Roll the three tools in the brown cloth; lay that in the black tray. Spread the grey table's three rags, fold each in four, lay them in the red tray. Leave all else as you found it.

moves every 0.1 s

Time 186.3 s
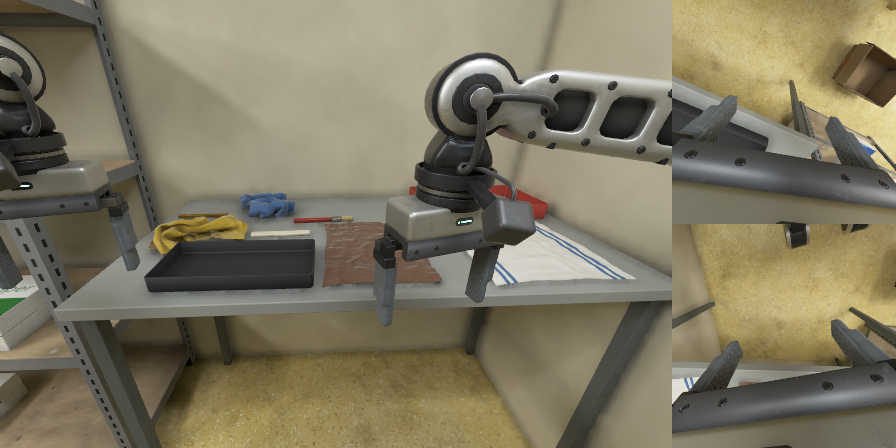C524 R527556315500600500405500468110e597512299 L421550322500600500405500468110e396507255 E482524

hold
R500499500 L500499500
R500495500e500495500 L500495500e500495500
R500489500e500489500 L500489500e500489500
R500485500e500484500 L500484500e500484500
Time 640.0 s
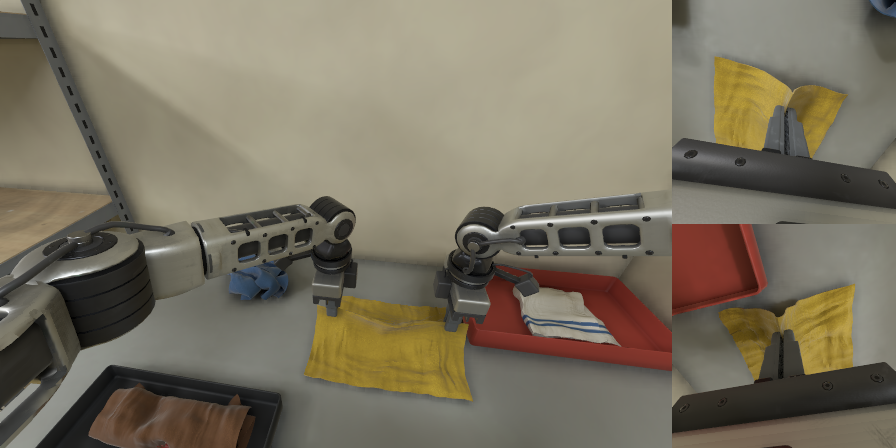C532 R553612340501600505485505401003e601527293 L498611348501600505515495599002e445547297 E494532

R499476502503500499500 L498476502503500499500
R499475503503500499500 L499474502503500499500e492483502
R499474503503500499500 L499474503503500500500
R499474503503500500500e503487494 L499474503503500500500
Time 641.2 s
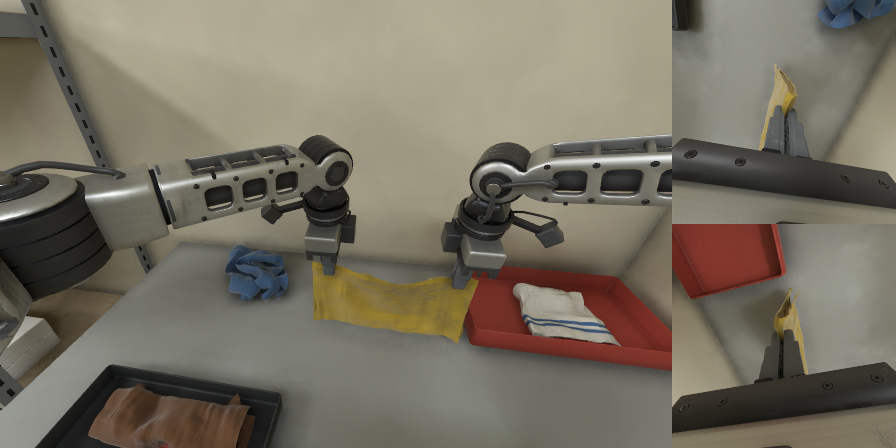C532 R552588342502599515485516402002e604516288 L497588350502599516515484598002e439533298 E494532

hold
hold
hold
hold
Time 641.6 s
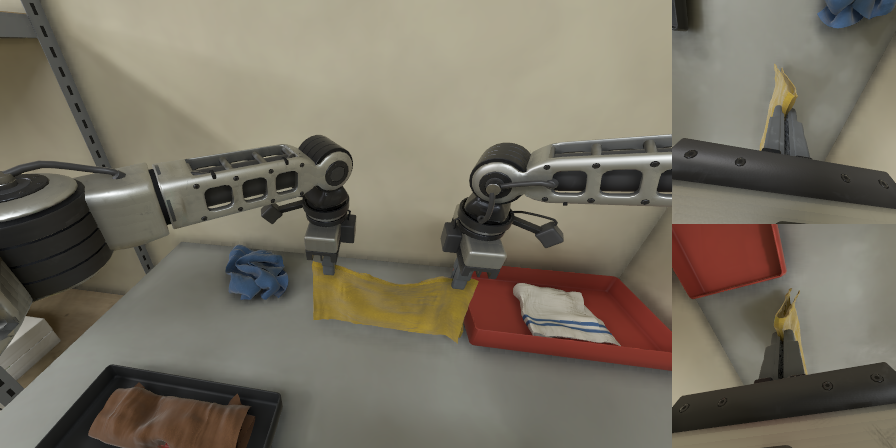C532 R552588342502599515485516402002e604516288 L497588350502599516515484598002e439533298 E494532

hold
R501500507501500500500 L501501507502500499500
R502501514503499500500 L501501514503500499500
R503501520504499501500 L502501520504500499500
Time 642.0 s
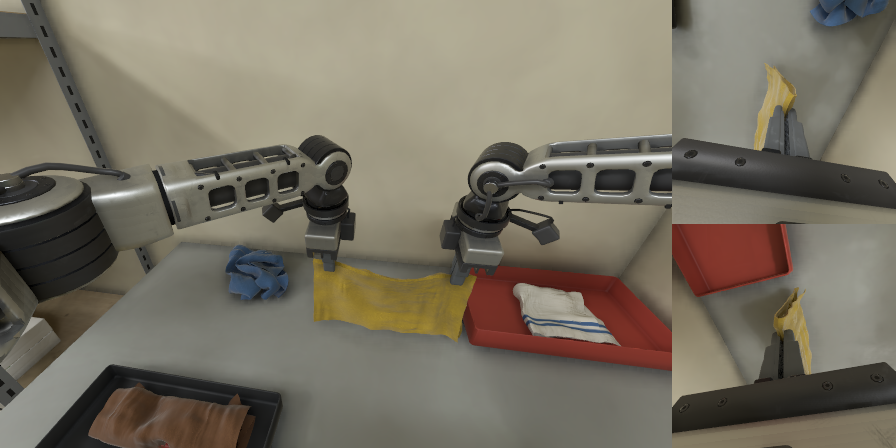C532 R553588346502598518486518403002e604517289 L497588354503598518514481597002e440533298 E494532

R504500524505499501500 L503500523505500500500
R505500526506499501500 L503500526506500499500
R504501527506499501500 L503501527507500499500
R504501527506499501500 L502501528507500499500
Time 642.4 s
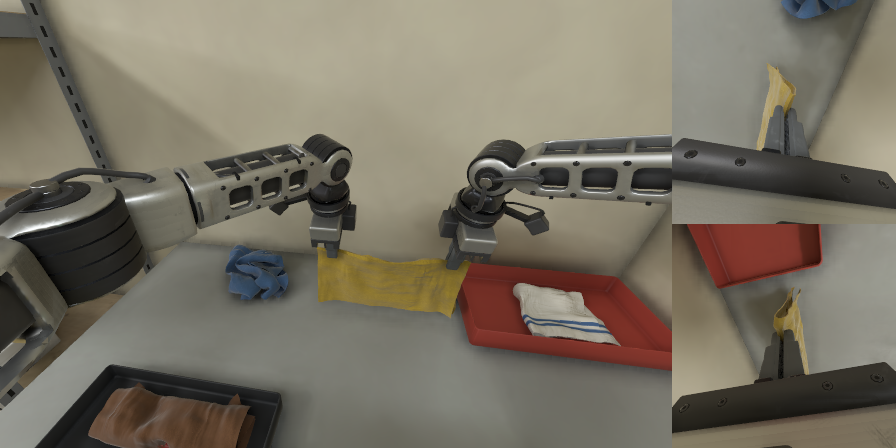C532 R554588357500597525487525404003e602518291 L498588365504596527514473595002e446535298 E494532

R504501526506499501500 L502501527507500499500
R504501524506499501500e494500505 L502501524506500499500
R503501520505499501500e495500504 L503501520506500499500
R502501515504499500500 L502501515505500499500
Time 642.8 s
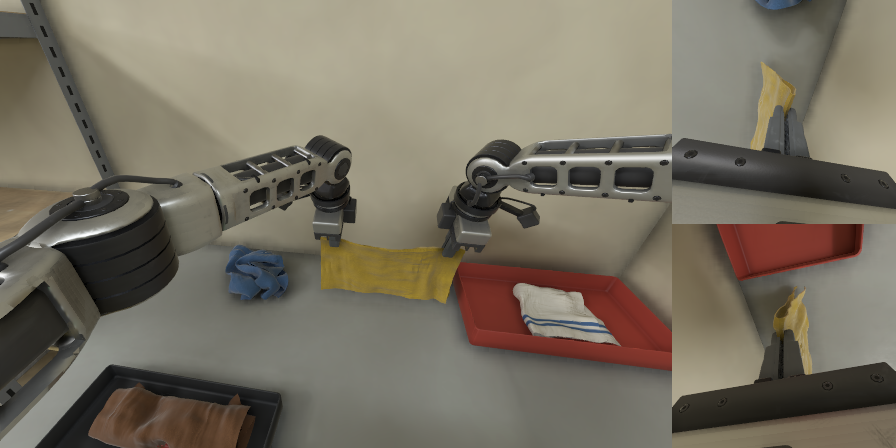C532 R556589366498595532488532406003e600519293 L499589375505594535514465593002e453536297 E494532

R502502509503500500500 L501502510504500500500
R500503504503500500500 L501503504503500500500
R500506500502499499500 L500505500
R500509497 L498509497502500499500
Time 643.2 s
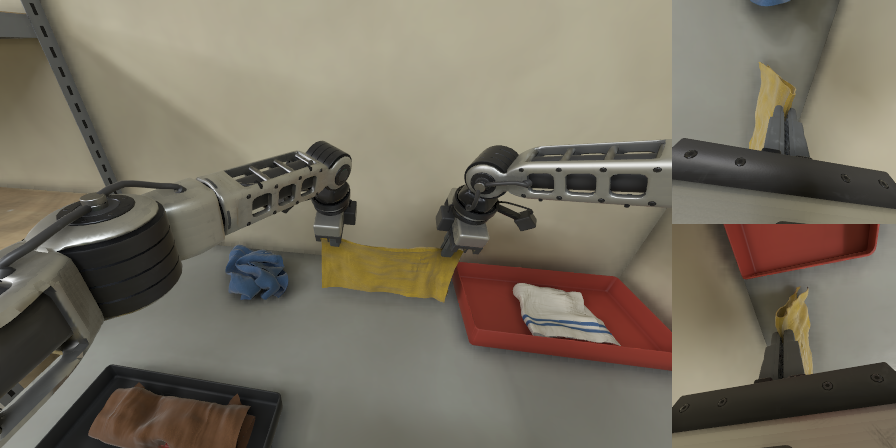C532 R556591368499593535489535407003e599520293 L499591376506592538514462591002e454537297 E494532

R499511496501499500500 L499512496
R499512495501499500500 L499513495502500500500
R499513494501499499500 L500512495502500500500e491500501
R499512492501498499500 L499511493502500500500e487500500
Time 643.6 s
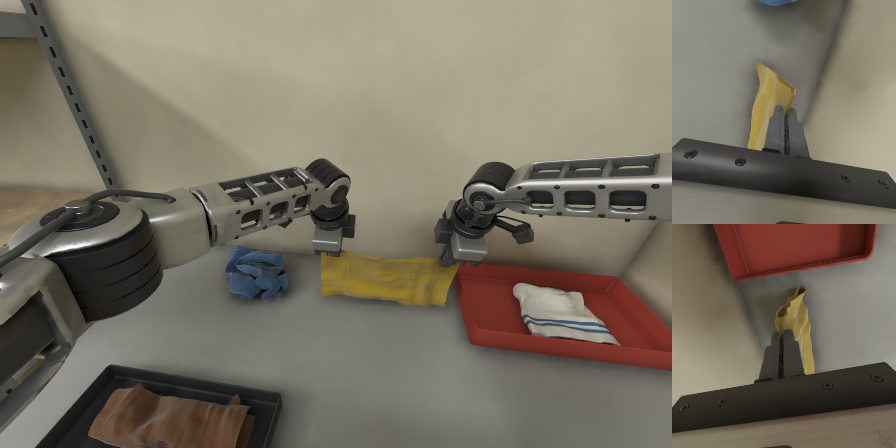C532 R555596366499593537491537407003e600522293 L499596374506591541514459590002e449539298 E494532

R499510491 L498510491502500500500
R499510489501499500500 L498510488502500499500
R498510487502499499500 L498510487502500499500
R497510486502499499500e508508495 L498510486502500500500
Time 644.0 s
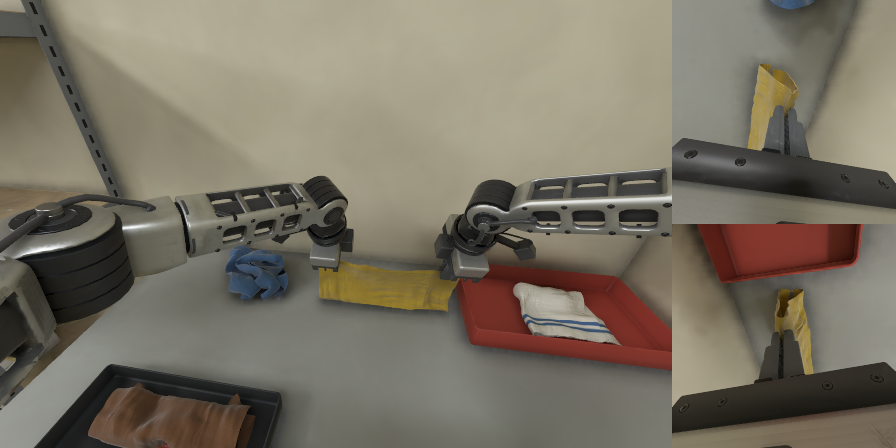C532 R555600361499592539493539408003e602523292 L498600369507590544513456589002e442540298 E494532

R498510486e509512495 L498510486502500500500
R498511486501499500500e508511495 L498511487502500500500
R498511487501499499500e506512496 L498512487502500499500
R498512487501499499500 L497513486
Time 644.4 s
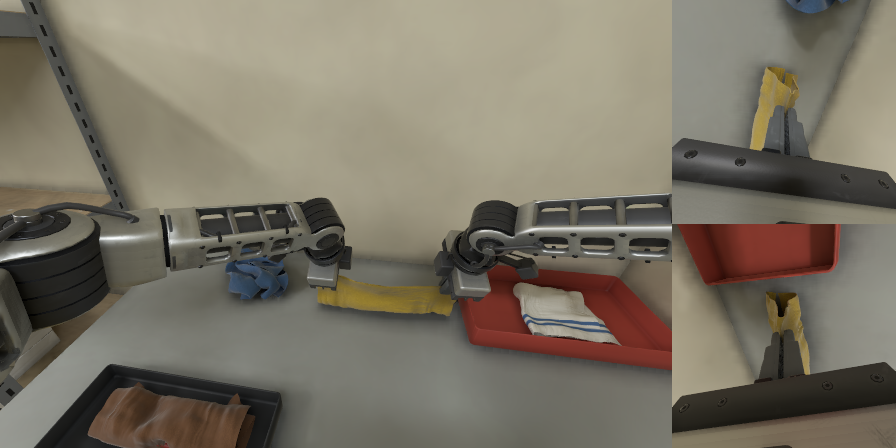C532 R554604355500592540494540409003e606528290 L497604363507588546513453587002e436541297 E494532

R498513486501499499500 L497512486501500500500
R497513486502499500500e507510495 L498512487502500500500
R498513486e505514496 L499513487
R498512487501499500500e506511495 L498513487502500500500
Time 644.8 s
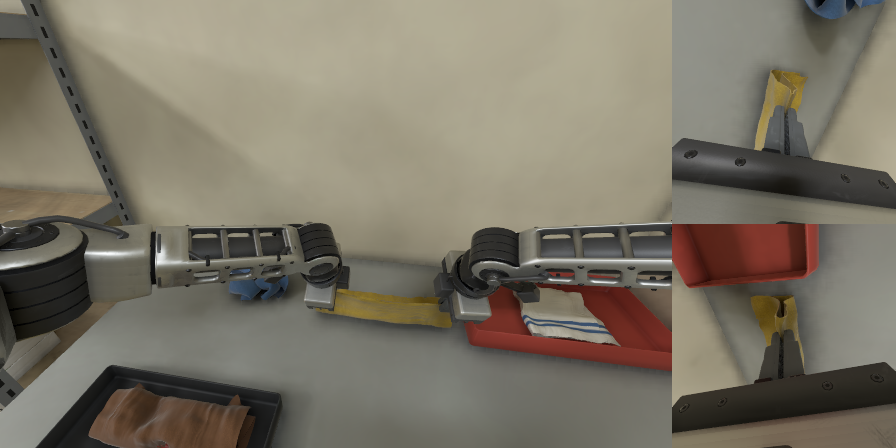C532 R553610349499591542495542409003e608532288 L496610358507587548513451586002e432543297 E494532

R498512487501499499500 L498513487
R498511488e504510498 L498511488502500500500
R498512488501500499500e504514496 L498512488e496503499
R498512489502499499500 L498511489502500499500e494505498
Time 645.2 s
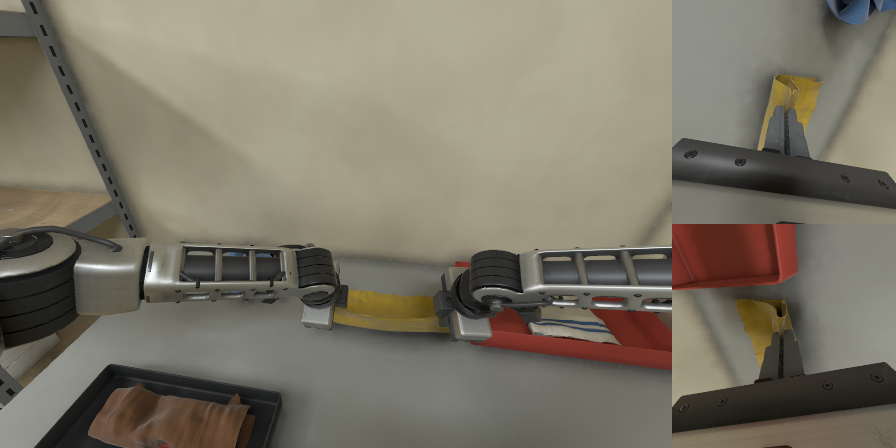C532 R552615344500590543496543410003e609537286 L495615352507586550513449585002e430545296 E494532

R498512489e503512496 L498511490502500499500
R499512489501499500500e503514495 L498512489502500500500
R499511490501499500500e505515493 L499511489
R498510490501499499500e503513495 L499510489502500500500
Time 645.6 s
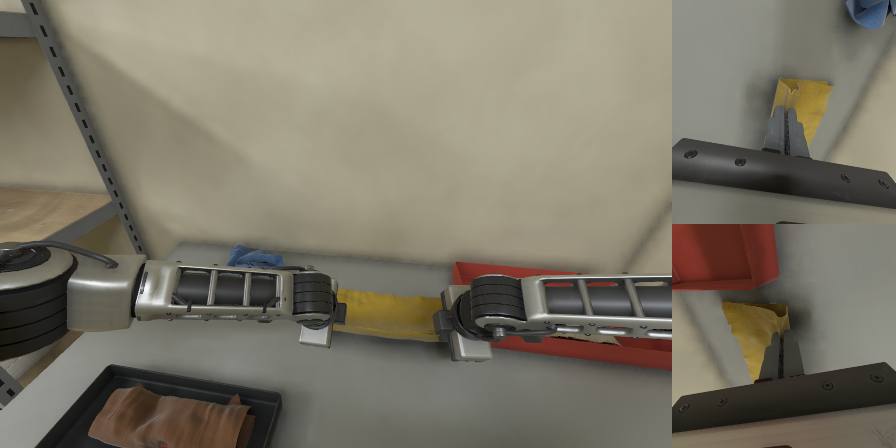C532 R552620339500589545498545411003e611543284 L495620348508585553513447584002e427548295 E494532

R498509490501499499500e502511496 L498510489
R498509489 L498509490501500499500
R499509489500499499500 L498508490501500500500
R499507490500498499500 L498507490502500500500
